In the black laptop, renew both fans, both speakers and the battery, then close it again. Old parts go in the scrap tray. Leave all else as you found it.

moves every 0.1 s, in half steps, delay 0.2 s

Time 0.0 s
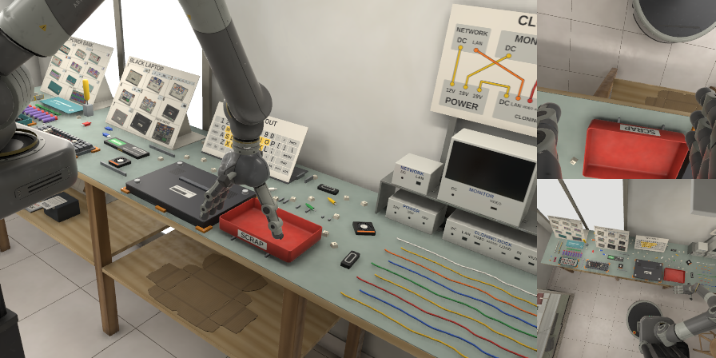C527 R494651498500600500414500550152t500408676i530590678m500590678r470590678e450498470

hold
Ri500503499r500503499
Ri500513494r500513494
Ri500520490r500520490
Ri500528482r500528482
Ri500522485r500522485
Ri500515489r500515489
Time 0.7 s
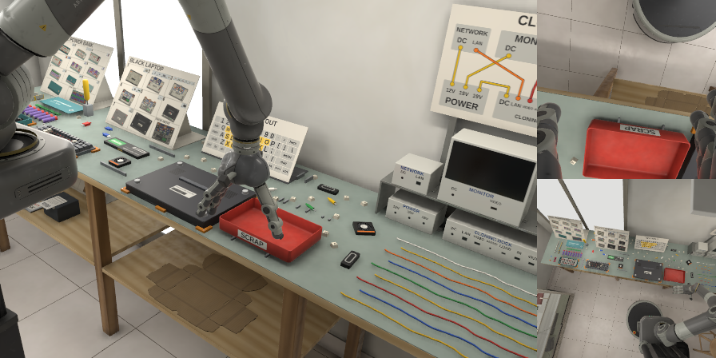C527 R494651498500600500414500550152t500408676i530601674m500590678r470601674e450498470

Ri500507494r500507494
hold
Rt500501500m500499500
R500500500500506500500t500509500m500491500
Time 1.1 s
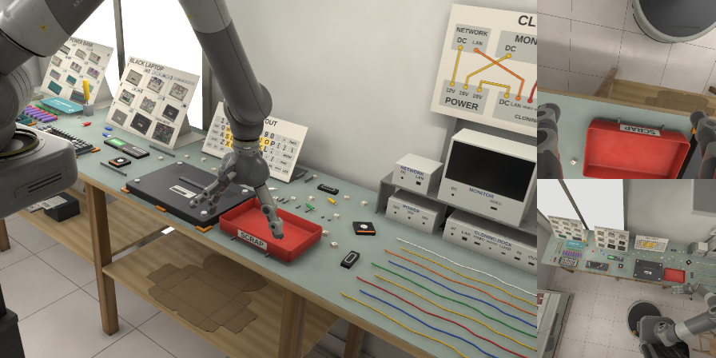C527 R494651498500600500414500550152t500407676i530623659m500590678r470623659e450498470

R499500503500514500500t500512500m500488500
R499498507500528500500t500511500m500489500
R498496510500542500500t500509499m500490499
R498496513500552500500t500508499m500489499
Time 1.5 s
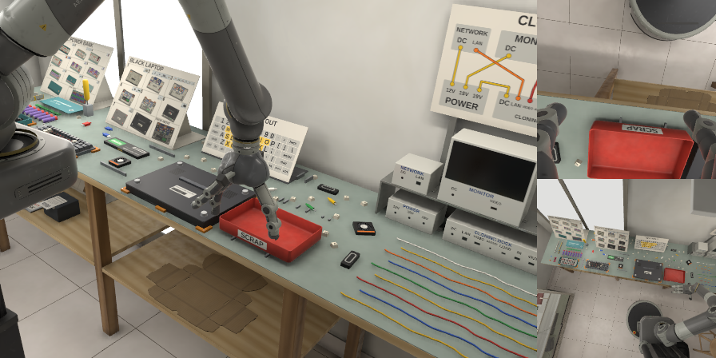C527 R494651498500600500418500557140t500417677i530620661m500580679r470620661e450498471

R498498513500558500500t500507500m500489500
R498498513500560500500t500506500m500488500
R499496514500560500500t500507500m500488500
R499496514500558500500t500508500m500488500
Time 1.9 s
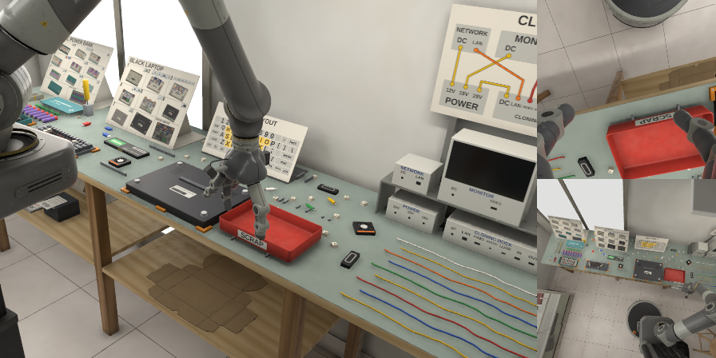C527 R494651501500600500443500582120t500425676i530620661m500568678r470620661e448498476

R498498513500554500500t500508500m500488500
R498498510500544500500t500509500m500488499
R498498505500528500500t500509500m500488494
R497498504500514500500t500509499m500488488
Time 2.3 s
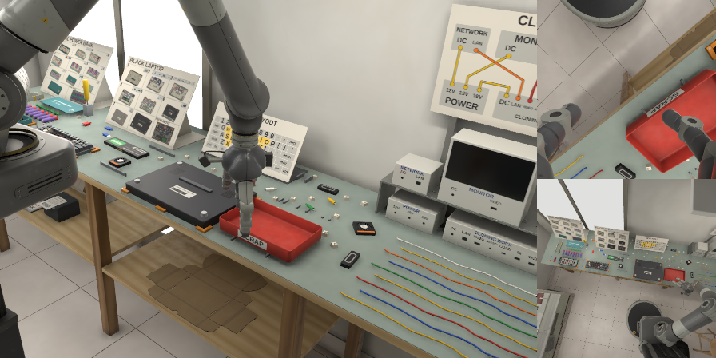C527 R494650504500600500490500599096t500433676i530620661m500553678r470620661e445497482

R498500501500506500500t500510500m500487484
Rt500510500m500489488
Rt500510499m500489493
Rt500511493m500490498
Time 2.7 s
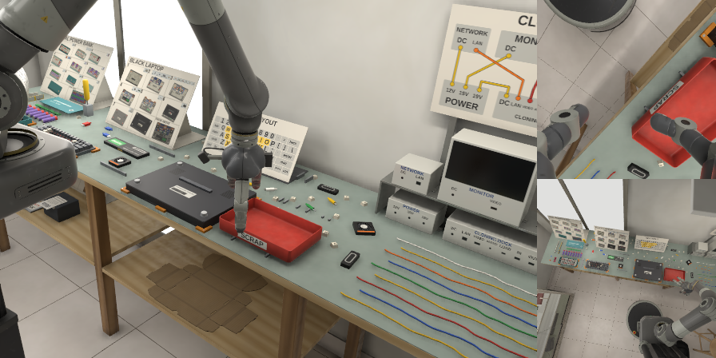C527 R493650505500600500501500600072t500442676i530620661m500538667r470620661e444497484

Rt500512487m500494499
Rt500512484m500495500
Rt500512487m500496500 B502500499
Rt500509493 B510500497
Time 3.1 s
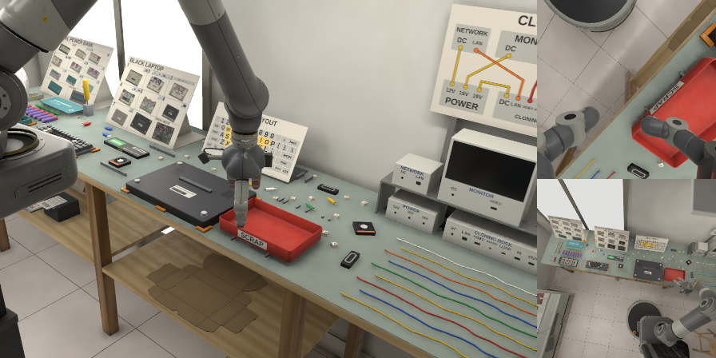C527 R493650505500600500500500600044t500458668i530620661m500525660r470620661e444497484

R501500502t500507498 B523500494
Rt500506500 B536500491
Rt500505501 B547499488
Rt500503500m500498499 B554499485
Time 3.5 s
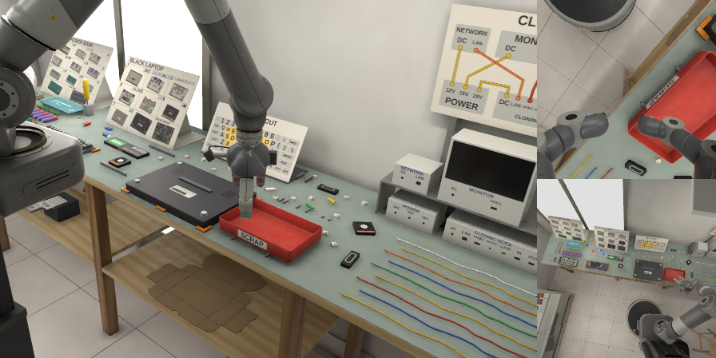C527 R497649509500600501502499600030t500469657i530620661m500522660r470620661e447497487

Rt500507497i500502498m500490495r500502498 B559499485
Rt500504500i500505496m500499500r500505496 B560499485
Rt500506498i500503497m500492497r500503497 B557499485
Rt500501501i500505496m500505502r500505496 B552499487
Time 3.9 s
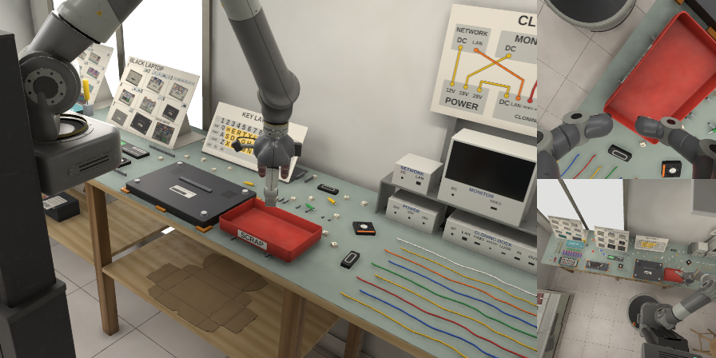C527 R513650525500600500506500600019t500475657i530619662m500517658r470619662e461497504

Ri500505496m500504502r500505496 B544500489
B533500492
Ri500503497r500503497 B519500494
hold
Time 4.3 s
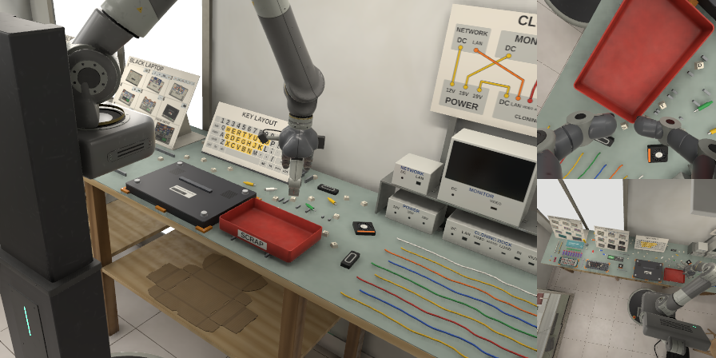C527 R526650537500600500510500600018t500477657i530622660m500518659r470622660e476497520

Rm500501500
hold
hold
hold
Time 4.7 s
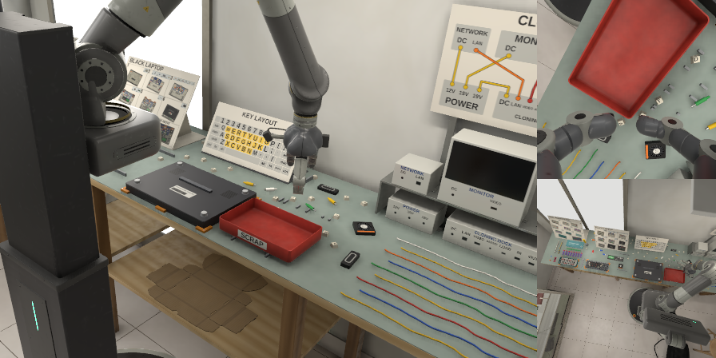C527 R529649539500600500511500599021t500477657i530624657m500521660r470624657e479497523

hold
R489502508500502500500
R475506520500504500500
R454510536500510500500
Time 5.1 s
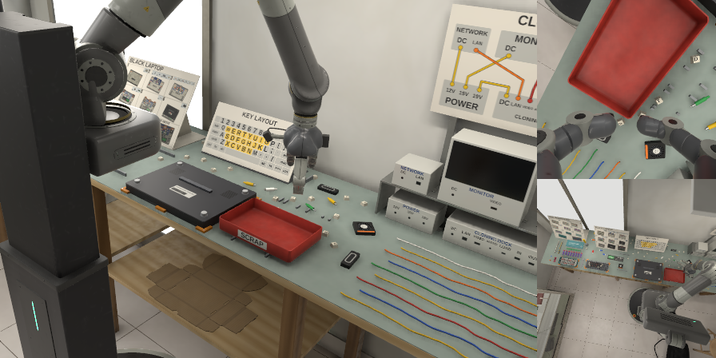C527 R529650539500600500511500599022t500477658i530624657m500521660r470624657e479497523

R433514549500514500500
R421516560500516500500
R417518565500516500500
R413518567500516500500
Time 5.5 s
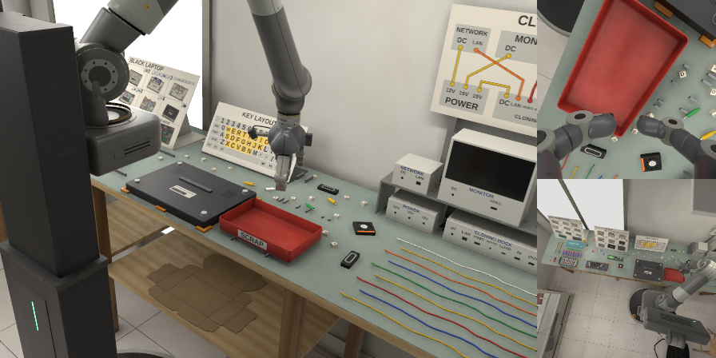C527 R518652548500600500519500598022t500477658i530624657m500521660r470624657e475496529

R412518565500516500500
R412518565500518500500
R413518567500518500500
R411518568501516502500
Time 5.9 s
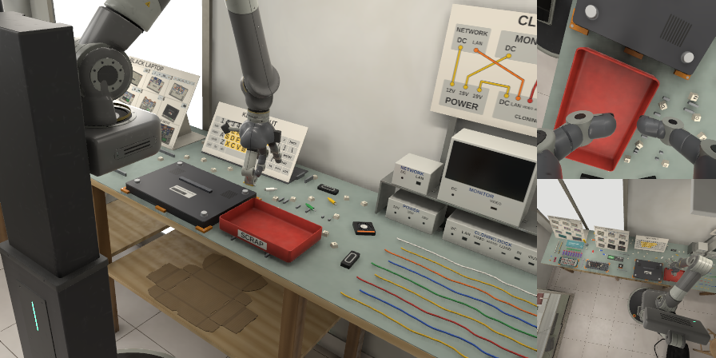C527 R501656561500600500531500595022t500477658i530624657m500521660r470624657e468496542

R413520567501516502500
R412520565500516500500
R413518567500516500500
R411518568500518500500
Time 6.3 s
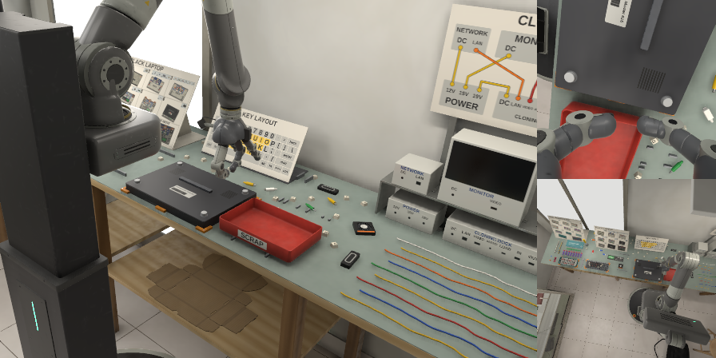C527 R479661578500600500545500589022t500477658i530624657m500521660r470624657e457497556

R415518566501518502500
R423516559503514501500
R434514551502512499500
R453512534500508500500
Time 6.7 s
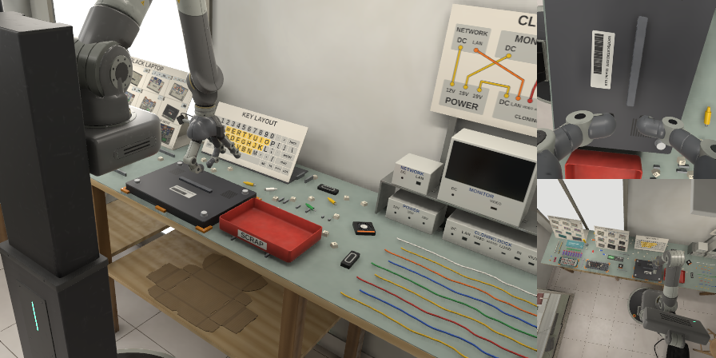C527 R460665593500600500557500582022t500477658i530624657m500521660r470624657e443501569

R473510521501504502500
R489506508501502502500
hold
hold
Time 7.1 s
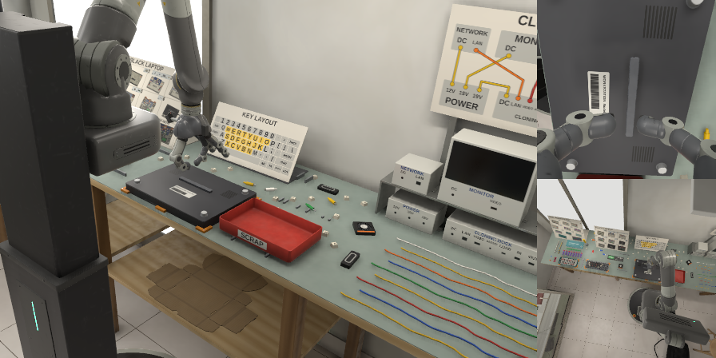C527 R450668600500600500561500579022t500477658i530624657m500521660r470624657e434504575

R509512504
R517528507
R514546504500502500500
R504558500
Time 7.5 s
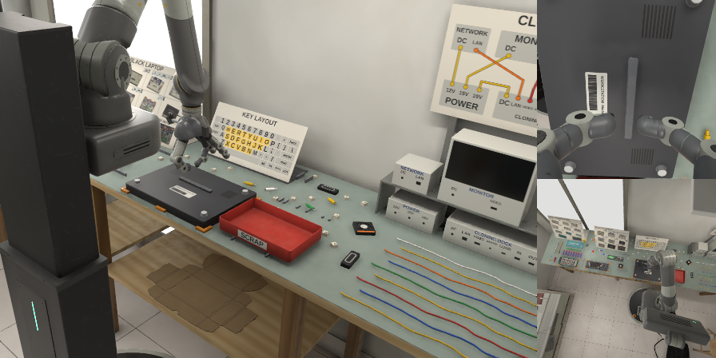C527 R452670601500600500561500579022t500477658i530624657m500521660r470624657e434505576

R502554499502500499500
R502544499
R500528500
R500516500
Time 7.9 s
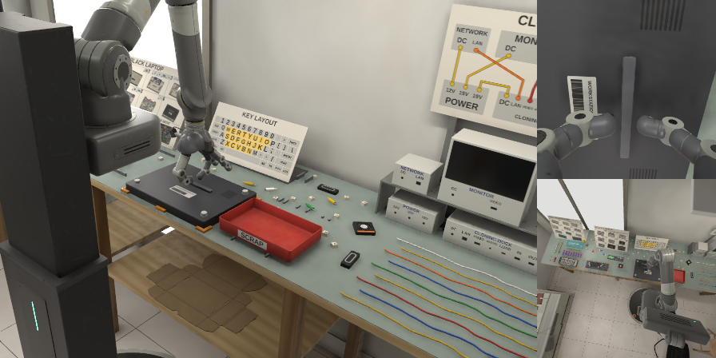C527 R453680601500600500562500578022t500477658i530624657m500521660r470624657e440515582

R500508500
hold
hold
Rt500505501m500496501
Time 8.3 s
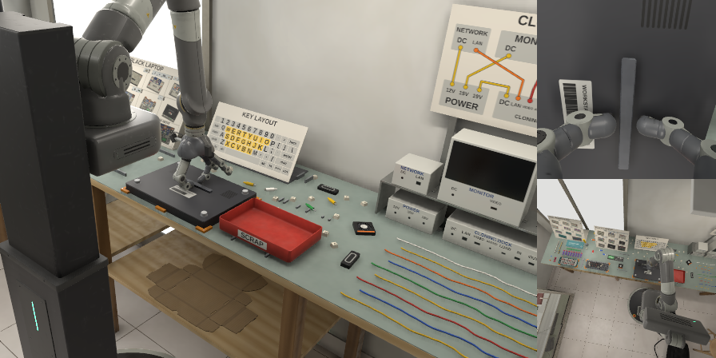C527 R453684601500600500562500579021t500477657i530624657m500521660r470624657e442518584

hold
Rm500496500
Rt500504500m500495500
Rm500495500
Rt500503500m500495500
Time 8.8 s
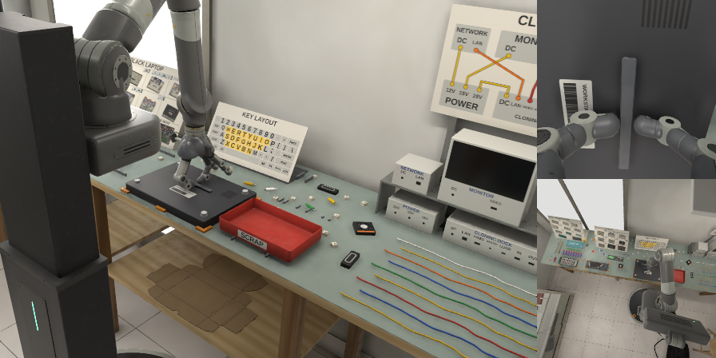C527 R453684601500600500562500578014t500481658i530624657m500518660r470624657e442518584

Rt500498500m500499500
Rt500506497i500497503m500489494r500497503
Rt500513491i500493506m500478485r500493506
Rt500519487m500470478
R499498498t500518489i500492506m500472480r500492506
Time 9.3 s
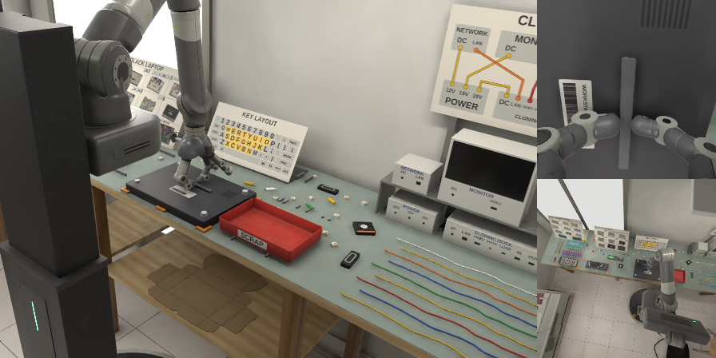C527 R453684601500600500562500579010t500482657i530624657m500515659r470624657e442518584

R499492498t500519489i500492506m500470480r500492506
R499484498i500492506m500470479r500492506
R499474498t500520487i500492505m500468477r500492505
R500466500t500521486i500492505m500467474r500492505
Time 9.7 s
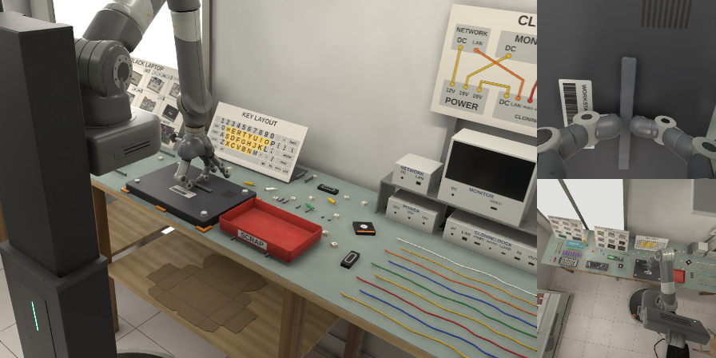C527 R453684601500600500562500579007t500483657i530616664m500514659r470616664e442518584

R500466500i500492505r500492505
R500478500i500492505r500492505
R500490500
hold
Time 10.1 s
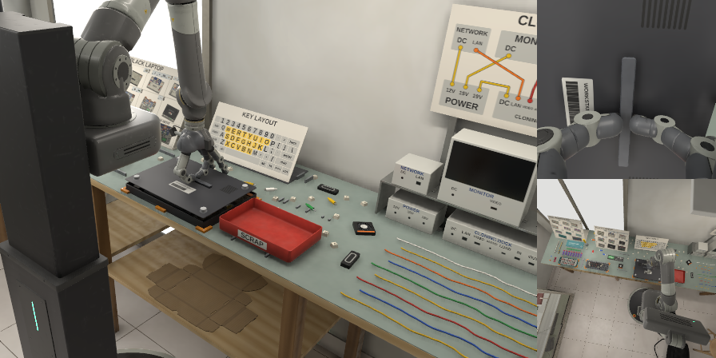C527 R453678601500600500562500579006t500484658i530608669m500513661r470608669e440513581

hold
R502484499
R508472494
R522474482
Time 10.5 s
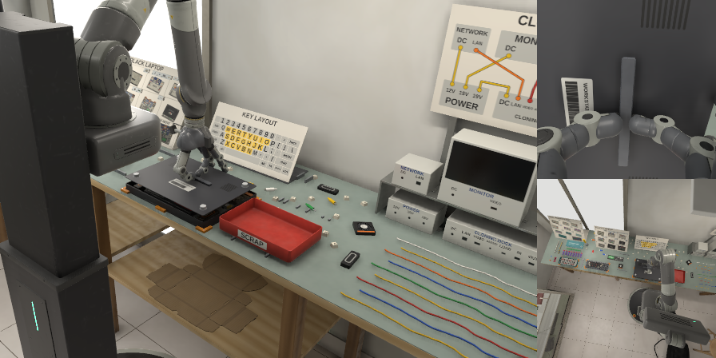C527 R453677601500600500562500579006t500484659i530607670m500513661r470607670e439512580

R540484465
R561492449
R575496437
R580498430
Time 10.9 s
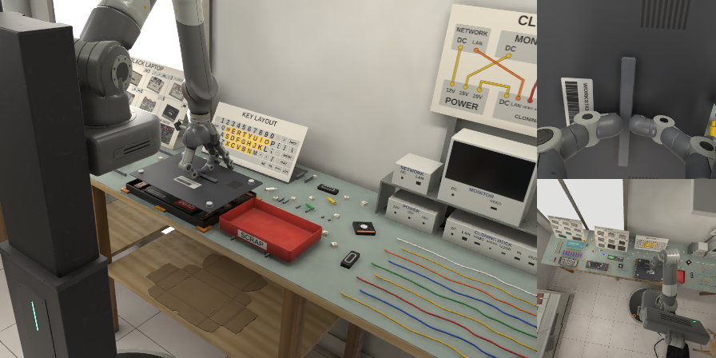C527 R458672597500600500562499579006t500484659i530607670m500513661r470607670e442508576

R585498430
R584500428
R582500429
R582498429
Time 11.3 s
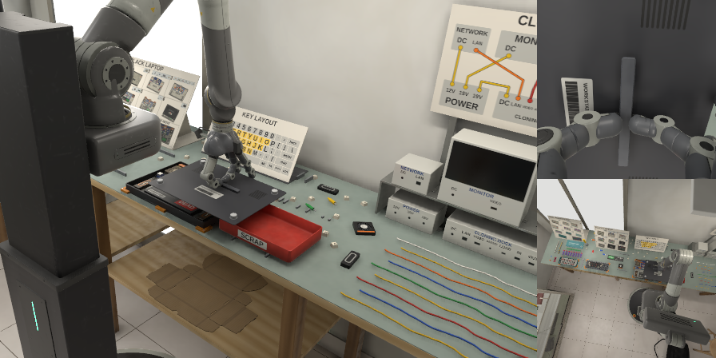C527 R475672582500600501562499579006t500484659i530607670m500513661r470607670e459507566

R584498428
R584498428
R585498430
R583498431e543508445
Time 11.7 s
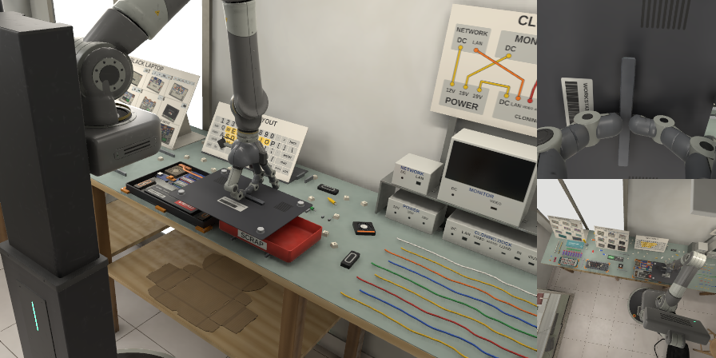C527 R496672564500600500562500579006t500484659i530607670m500513661r470607670e474507552

R582500429e539510445
R582500429e538512444
R584498428e535514443
R585498430e533514444
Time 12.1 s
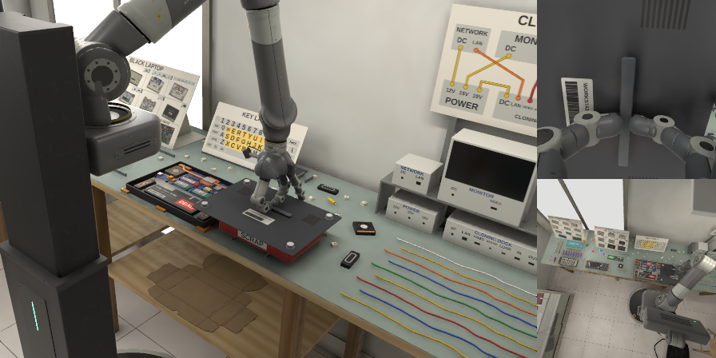C527 R515672548500600500562500579006t500484659i530607670m500513661r470607670e484509539

R582498429501500497500e532518445
R582498429
R583498431
R583500431
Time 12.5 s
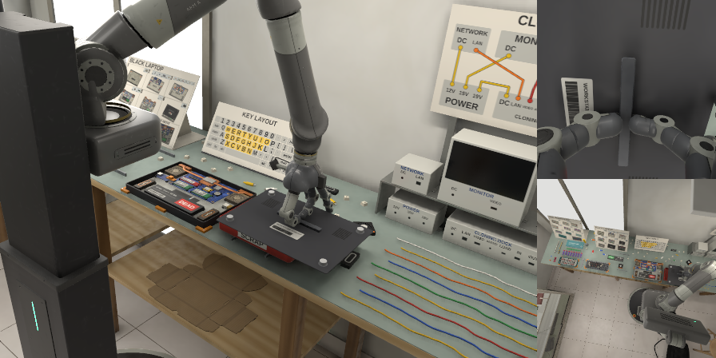C527 R534672532500600501562499579006t500484659i530607670m500513661r470607670e492513526

R583498431
R582498429
R582498429
R583498431
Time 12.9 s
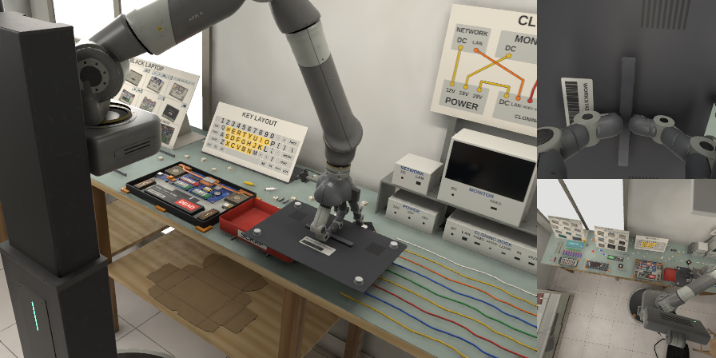C527 R552672516500600501562499579006t500484659i530607670m500513661r470607670e498519514

R583498431
R582498429
R582498429
R583500431
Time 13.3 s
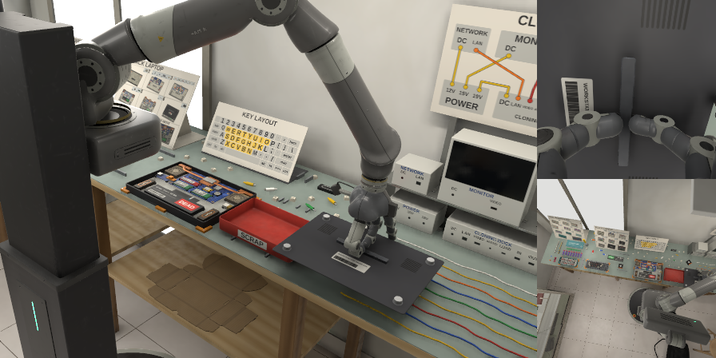C527 R571672500500600501562499579006t500484658i530607670m500513661r470607670e504528504

R583500431
R576498434
R568500441
R552510457
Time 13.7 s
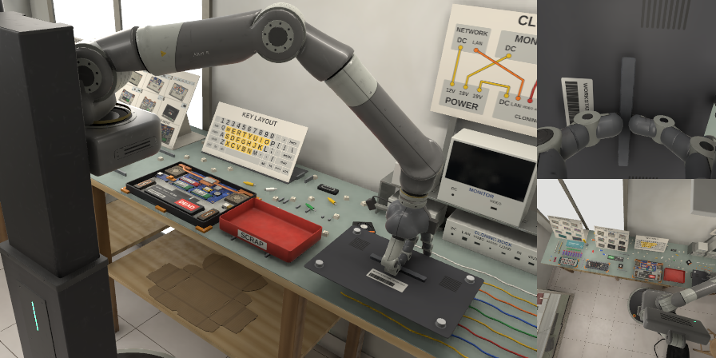C527 R589672485500600501562499579006t500484658i530607670m500513661r470607670e509543495

R533522473
R517542489
R507556496
R502556499
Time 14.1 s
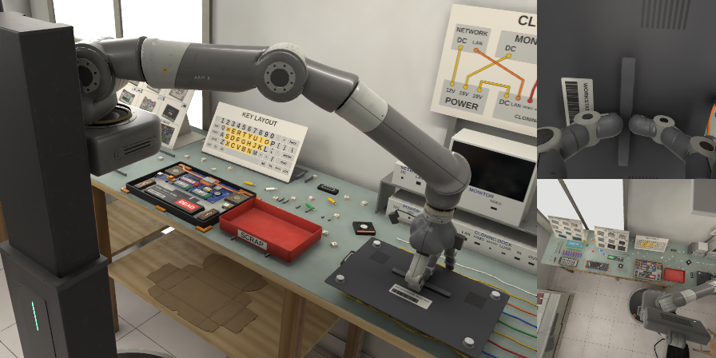C527 R599676476500600501562499579006t500484658i530607670m500513661r470607670e511562491

R500544500
R500528500
R500516500
R500506500
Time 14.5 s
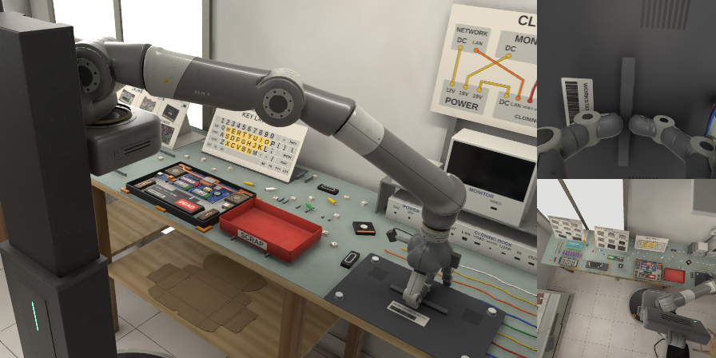C527 R599688476500600501562499579006t500484658i530607670m500513661r470607670e511574490

hold
Rm500467473
hold
hold
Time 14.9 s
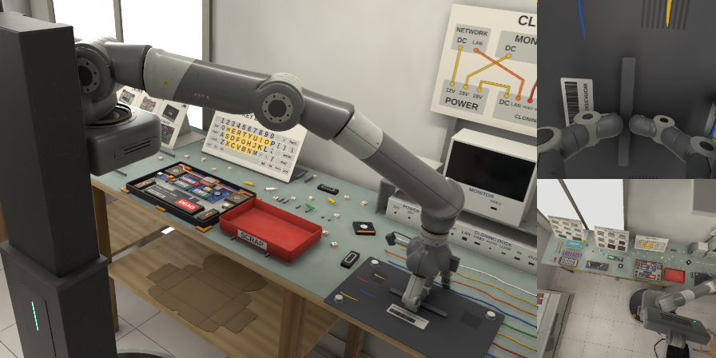C527 R599689476501600501562499579006t500484658i530607671m500513661r470606671e511577490

R500502500
R500504500
hold
hold
Rt500511494i500497502m500481488r500497502
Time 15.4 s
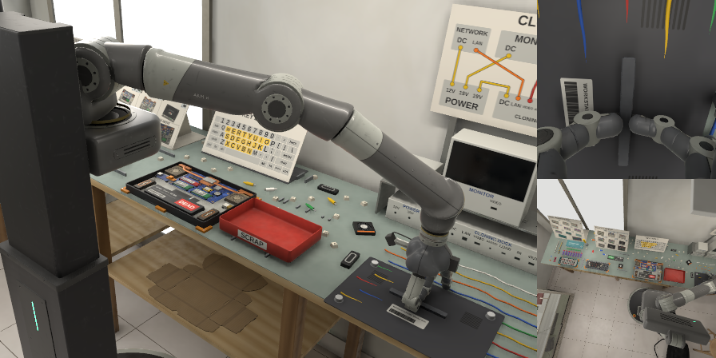C527 R599689476501600501562498579006t500484658i530606671m500513661r470606671e511577490

R500500500t500500501i500501500m500499500r500501500
Rt500498500i500500499m500501500r500499500
Rt500497500i500500499m500503500r500500499
Rt500496500i500499500m500505500r500502499
Rt500492500i500504497m500509500r500506496
Rt500493499i500511493m500508499r500511492
Rt500499499i500515489m500502499r500506495
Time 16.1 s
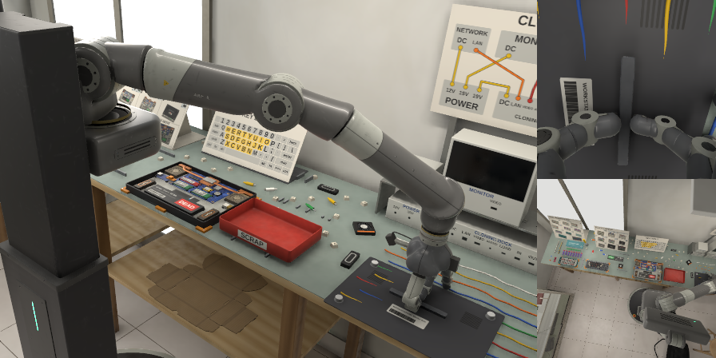C527 R600689476501600501562499579011t500481659i530607670m500515662r470607670e511577490

Rt500497499i500513490m500503499r500508494
hold
Rt500498500i500504496r500514488
Rr500511490
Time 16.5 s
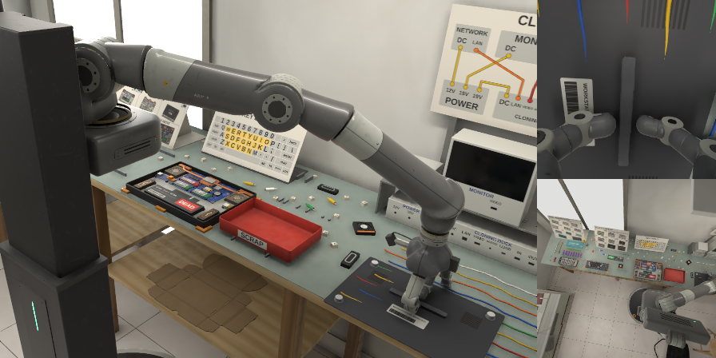C527 R599689476501600501562499579022t500476658i530620661m500521661r470612668e511577490

hold
Ri500501499r500503497
hold
Ri500501500
Rr500507494
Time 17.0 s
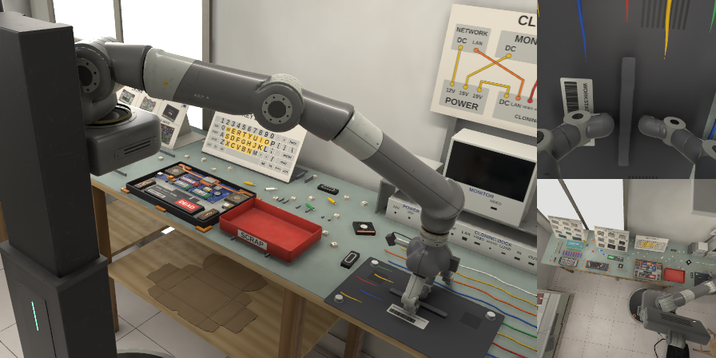C527 R599689476501600501562499579026t500474658i530624657m500523660r470618663e511577490

hold
hold
R500486500r500504496
R498470501
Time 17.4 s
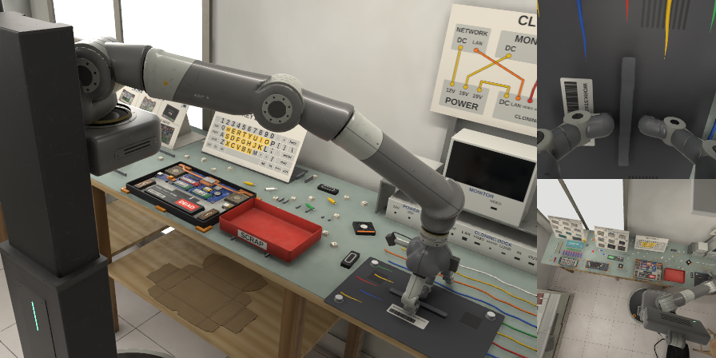C527 R599689476501600501562499579026t500474658i530625657m500523660r470622660e511577490

R494452506r500502498
R488442511m500499499
R474452528t500502499i500499501m500496498r500503498
R454476545503500501500t500502500i500499500m500499500r500503497
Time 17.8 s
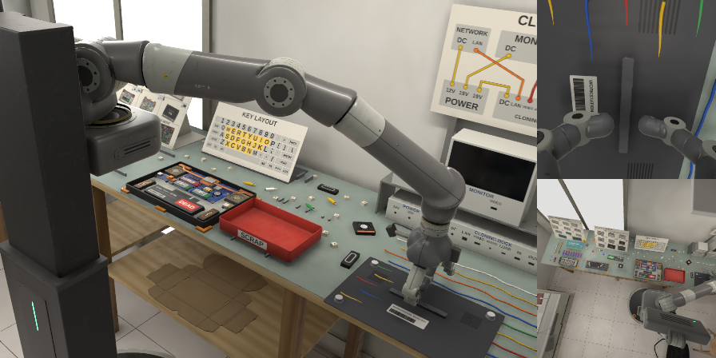C527 R599682477501600501562499579026t500474658i530625657m500523660r470621660e511569491

R436492563t500503499i500499501m500496498r500501499
R426496574t500501501i500501499m500501501r500502498
R422498578500500500500i500504496
R422498578i500503497
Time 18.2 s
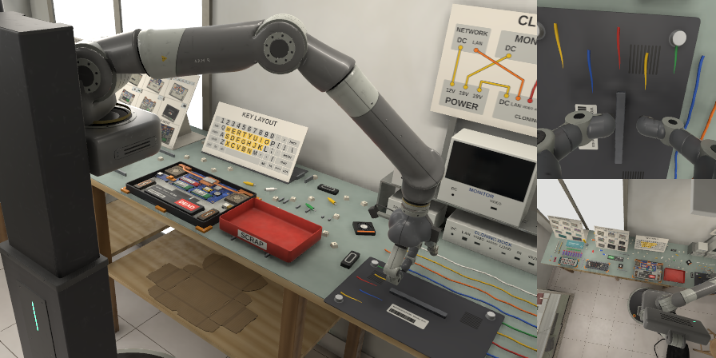C527 R588677488502600502562497579021t500476657i530622660m500520659r470624658e510549494

R423500577
R423500577503500501500i500504497
R422500578
R422500575i500502498
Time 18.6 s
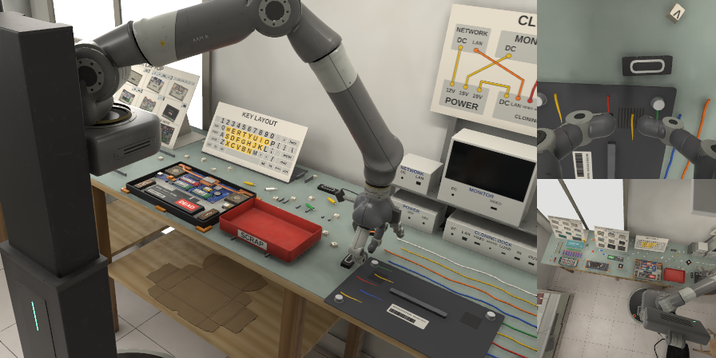C527 R570677506503600502562497579022t500476658i530622659m500522660r470625657e506533503

R422500578
R422500578
R423500577502500499500
R423500577
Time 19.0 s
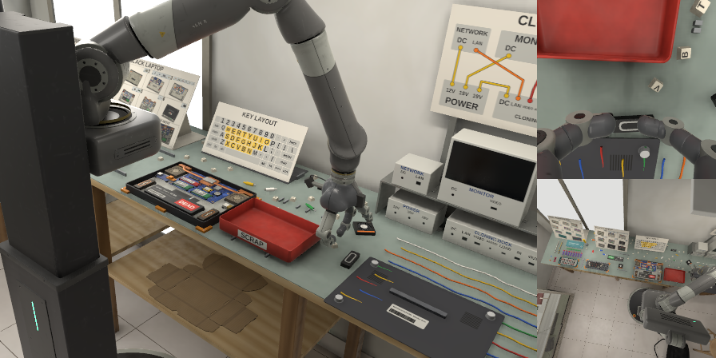C527 R553677523503600503562496579023t500476658i530625657m500522660r470625657e501524513

R423500577
R423500577
R423500577
R423498577502500499500
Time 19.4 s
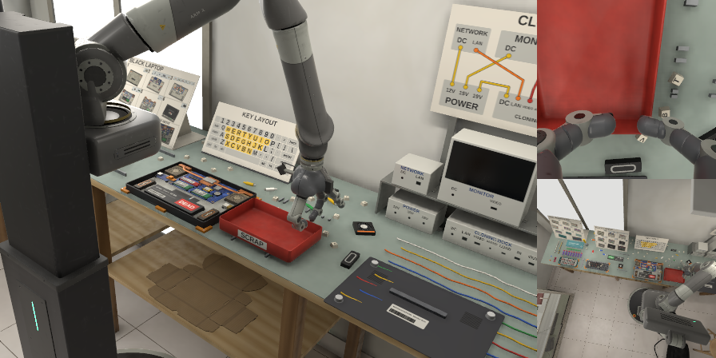C527 R536677540504600504562495578023t500476658i530625657m500522660r470625657e496518525

R423500577
R422500575
R423500577
R422500578503500501500
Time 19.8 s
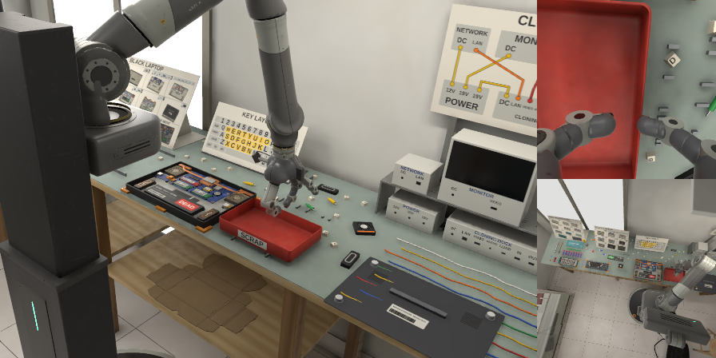C527 R521677556504600505562494578023t500476658i530625657m500522660r470625657e488514539

R422500578
R422500575
R423500577
R422500578502498499500
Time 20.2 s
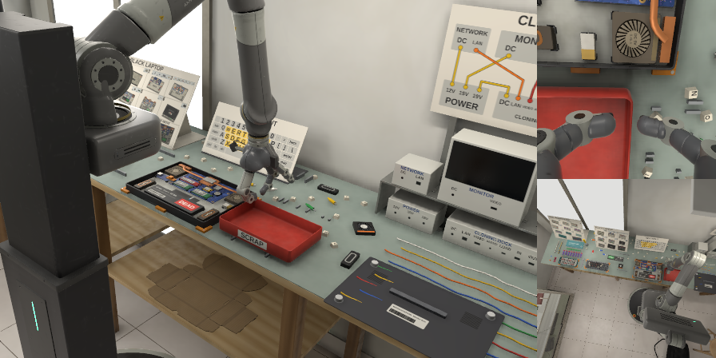C527 R501677575504600506562493578023t500476658i530625657m500522660r470625657e478513553

R423500577
R423498577
R423498577502500499500
R422500575
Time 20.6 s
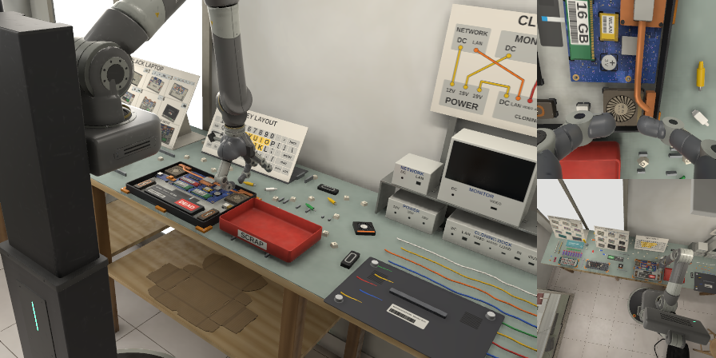C527 R484677592505600506562492578023t500476658i530625657m500522660r470625657e464512567

R430500569
R440500562
R456502541
R475504525
